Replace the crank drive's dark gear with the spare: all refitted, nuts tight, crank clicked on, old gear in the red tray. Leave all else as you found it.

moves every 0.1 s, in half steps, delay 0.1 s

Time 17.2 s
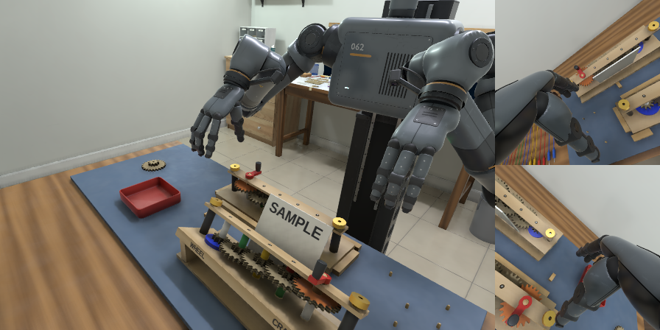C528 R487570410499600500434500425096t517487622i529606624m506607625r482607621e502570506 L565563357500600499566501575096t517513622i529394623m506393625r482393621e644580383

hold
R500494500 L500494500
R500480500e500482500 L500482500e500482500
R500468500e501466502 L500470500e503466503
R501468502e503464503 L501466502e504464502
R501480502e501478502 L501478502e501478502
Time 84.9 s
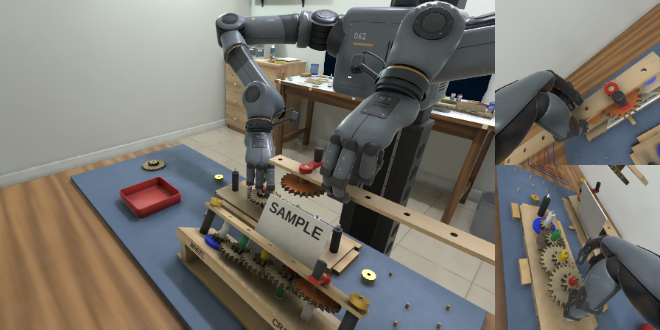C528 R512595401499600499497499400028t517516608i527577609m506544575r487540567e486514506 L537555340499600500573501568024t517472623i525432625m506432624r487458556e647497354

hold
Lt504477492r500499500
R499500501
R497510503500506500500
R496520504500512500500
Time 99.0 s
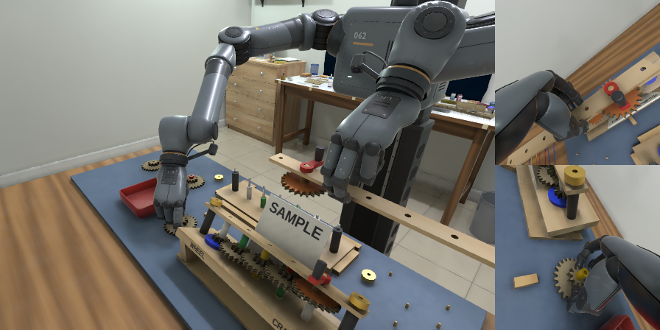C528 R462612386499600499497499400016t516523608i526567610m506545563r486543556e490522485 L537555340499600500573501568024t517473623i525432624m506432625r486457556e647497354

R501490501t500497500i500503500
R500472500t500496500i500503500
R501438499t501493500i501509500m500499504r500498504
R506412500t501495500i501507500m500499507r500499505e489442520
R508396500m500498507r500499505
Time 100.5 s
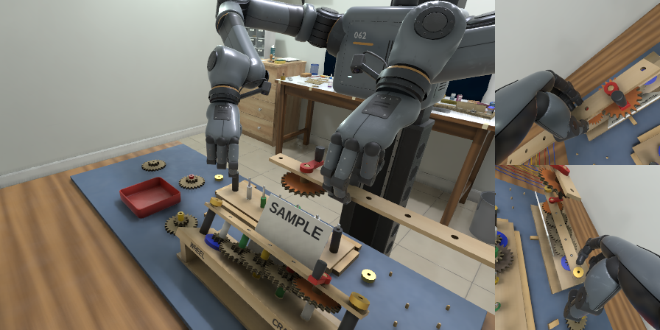C528 R498574385498600499497499400028t517516608i527577610m506544575r487540567e488498494 L537555340499600500573501568024t517473623i525432624m506432625r486457556e647497354

R606518496e503516472
R598538496
R586558496
R571574497
R554582497
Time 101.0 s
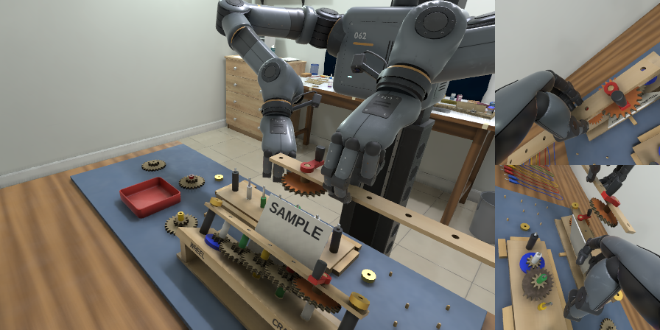C528 R524583383499600499497499400028t517516608i527577610m506544575r487540567e489509485 L538555340499600500573501568024t517473623i525432624m506432625r486457556e647497354

R530578499
R510562499
R501538501
R500518503
R499506501
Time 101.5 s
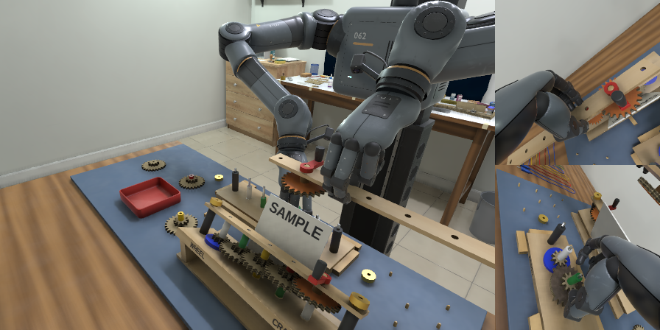C528 R529599383499600499497499400028t517516608i527577610m506544575r487540567e490521483 L537555340499600500573501568024t517473623i525432624m506432625r486457556e647497354

R500502500
hold
hold
R499510501499504499500e501504499
R499522501499508499500
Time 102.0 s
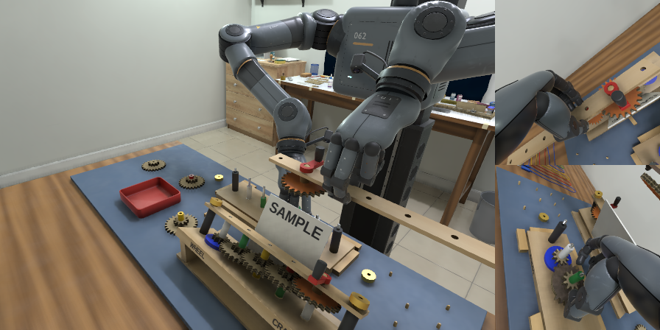C528 R529601382499600498496498400028t517516608i527577610m506544575r487540567e490521483 L537555340499600500573501568024t517473623i525432624m506432625r486457556e647497354

R500526500
R500522500500502500500
R499514501
R500506500
hold
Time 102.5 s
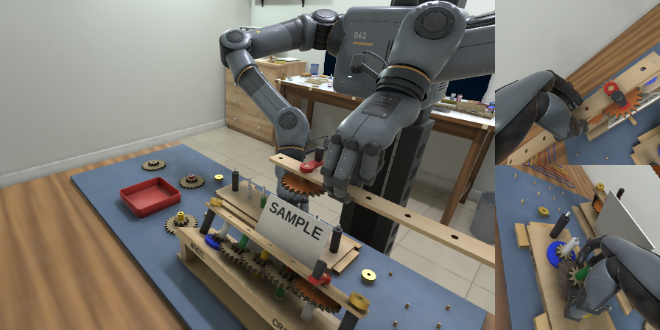C528 R529605382499600498493498400028t517516608i527576609m506544575r487540567e491525483 L537555340499600500573501568024t517473623i525432624m506432625r486457556e647497354

Rt500501500
R499504501
hold
Ri500501500
hold
hold
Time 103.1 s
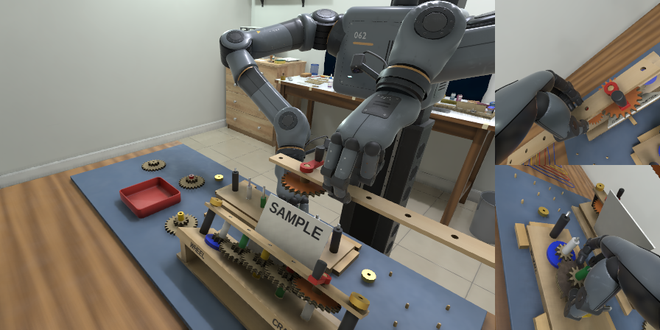C528 R529605382499600498493498400027t517517607i527577609m506544575r487540567e491525483 L537555340499600500573501568024t517473623i525432624m506432625r486457556e647497354

Rt501503500i500497500
Rt500508500i499492500
Rt500512500i499488500
Ri499489500
Rt500498500i500501500
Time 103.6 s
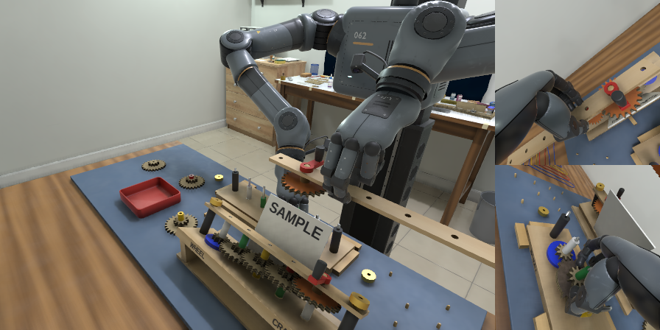C528 R529605383499600498493498400016t517523607i526568609m506544575r487540567e491525483 L537555340499600500573501568024t517473623i525432624m506432625r486457556e647497354

Rt501500499i500500498m500500498r500500498
Rt501504498i500496497m500500497r500500497
hold
R500502500t501509498i500492498m500500497r500500497
Ri499491498m500500497r500500497
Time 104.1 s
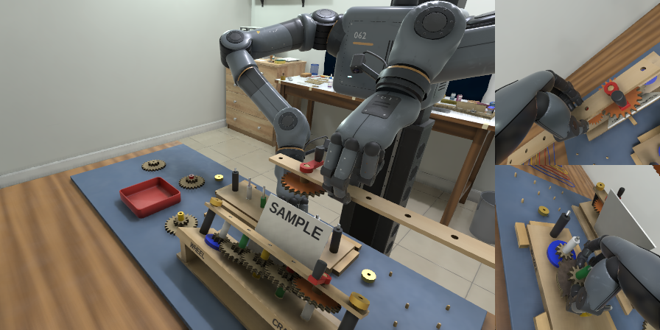C528 R529605383499600498493498400015t517524607i526568608m506544572r487540564e491525483 L537555340499600500573501568024t517473623i525432624m506432625r486457556e647497354

Rt501508498m500500497
R500500500m500500497r500500497
R500486500t502509497i499490496m500500497
R500470500
R500460500t502509497m500500497r500501498
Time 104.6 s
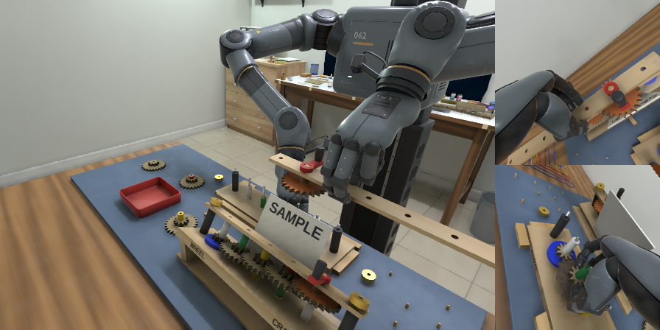C528 R529603383500600498493498400015t516524607i526567609m506544567r487540560e490523483 L537556340499600500573501568024t517473623i525432624m506432625r486457556e647497354

R500458500
R500458500t502508498i499491497m500500497r500501498
R500460500t502506498i499493497m500501498r500501498
R500460500t502507498i499492497e497466497
R496460501r500501499
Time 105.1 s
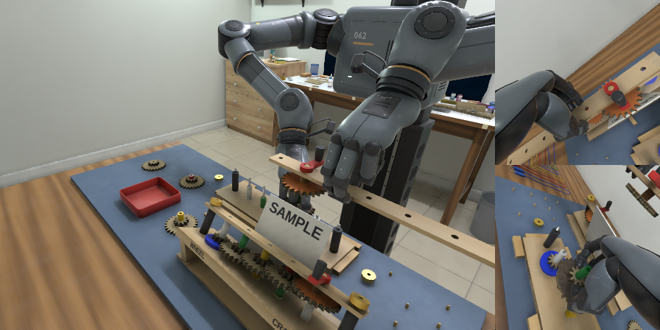C528 R529592383499600498493498400015t516525608i526567609m506545563r487542557e489515484 L537555340499600500573501568024t517473623i525432624m506432625r486457556e647497354

R479454507t502504499i499495498
R456446513500502500500
R434442521m500500501r500500501
R422444527
R417450527501502499500
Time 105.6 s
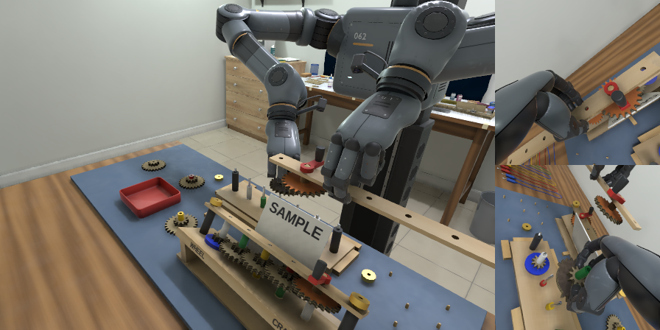C528 R518579386499600498492498400015t517524608i526567609m506545564r486543557e487504494 L537555340499600500573501568024t517473623i525432624m506432625r486457556e647497354

R411460527e500454551
R407476528500502500500e503464542
R404490531 Lt502476492m500511496
R401502531501502501500t502506498i499493497
R402512530
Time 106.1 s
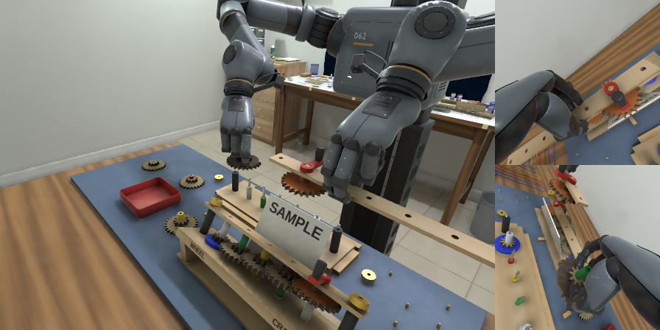C528 R493571394500600498491498400015t517524608i526567609m506545564r486543557e488496506 L537555340499600500573501568024t516473623i525432624m506432625r486457556e647497354

R412526528500502500500t502508497i499491496m500500499r500500499
R421540526500504500500
R428544524t502509497i499490495
R431544521
R431544521e497516492
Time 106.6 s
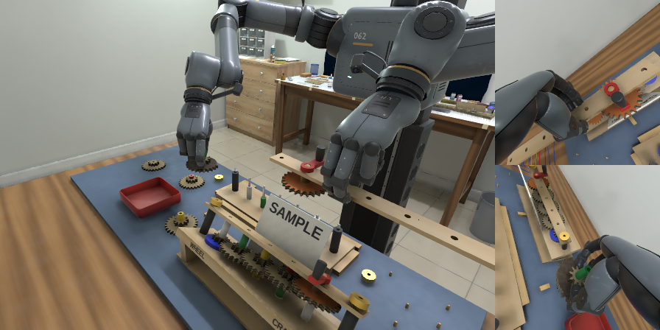C528 R471580402500600499489499401015t516524608i526567609m506545563r486543556e487500508 L537555340499600500573501568024t516473623i525432624m506432625r486457556e647497354

R431544521501502501500e497518489
R429544523e497526492
R431546524e497534492
R429544523499502501500e496540487
R431542521e499540487
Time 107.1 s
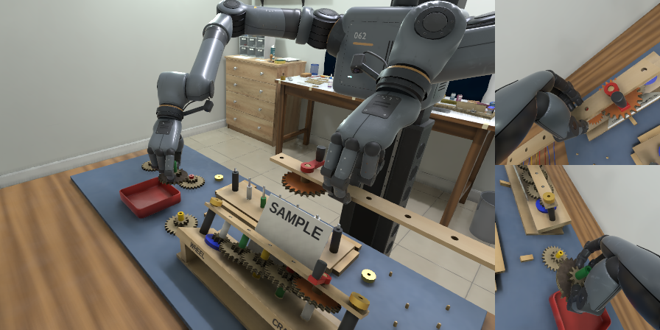C528 R452593407500600499488499401015t516524608i526567609m506545563r486543556e486508505 L537555340499600500573501568024t516473623i525432624m506432625r486457556e647497354

R438540520 Lt504476492i500512497
R446536517
R463522511
R482510507
Rt503508498i499491496
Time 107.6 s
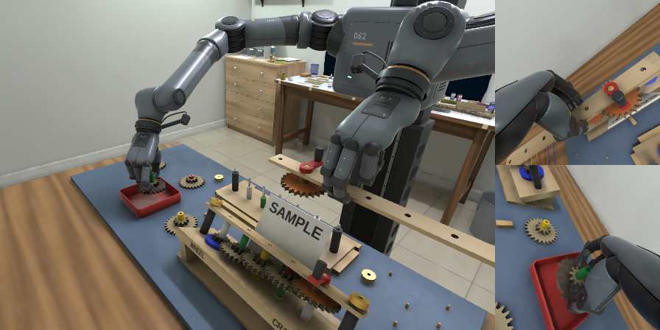C528 R438602412500600498488498401015t516524608i526567609m506545563r486543556e486517502 L537555340499600500573501568024t517473623i525432625m506432625r486457556e647497354

R500498500500502500500t503505498i499494497
Rt503504499
Rm500500501r500500501
R499502501
R497514500
